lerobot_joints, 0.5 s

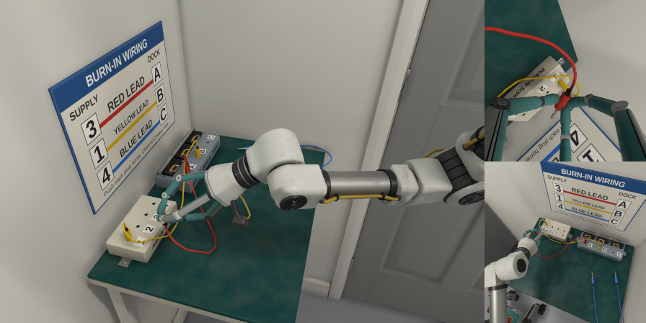R joints 1 22 -25 110 3 -49 12, 630 -172 123, 79 19 -58, 51 30 80, 8, tips 0 -16 199, 5 5 197, -7 5 197. Torso joints 505. Base. Camera 319 288 669, 22 -76 -60, -96 -28 0
{"j1.pos": 1.3, "j2.pos": 22.4, "j3.pos": -24.7, "j4.pos": 110.2, "j5.pos": 2.9, "j6.pos": -48.6, "j7.pos": 11.7, "grip.pos": 5, "thumb_x.pos": 0.0, "thumb_y.pos": -15.9, "thumb_z.pos": 199.0, "index_x.pos": 5.2, "index_y.pos": 4.6, "index_z.pos": 197.2, "middle_x.pos": -7.1, "middle_y.pos": 4.7, "middle_z.pos": 197.3, "t1.pos": 505.4, "forward.pos": 0.0, "left.pos": 0.0, "turn_left.pos": 0.0}

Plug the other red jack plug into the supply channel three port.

{"j1.pos": -1.5, "j2.pos": -2.4, "j3.pos": -5.1, "j4.pos": 107.2, "j5.pos": -1.1, "j6.pos": -43.8, "j7.pos": 37.9, "grip.pos": 4, "thumb_x.pos": 0.0, "thumb_y.pos": 7.1, "thumb_z.pos": 190.6, "index_x.pos": -0.5, "index_y.pos": -12.0, "index_z.pos": 191.7, "middle_x.pos": -0.6, "middle_y.pos": -11.0, "middle_z.pos": 192.3, "t1.pos": 505.4, "forward.pos": -0.1, "left.pos": 0.0, "turn_left.pos": 0.0}
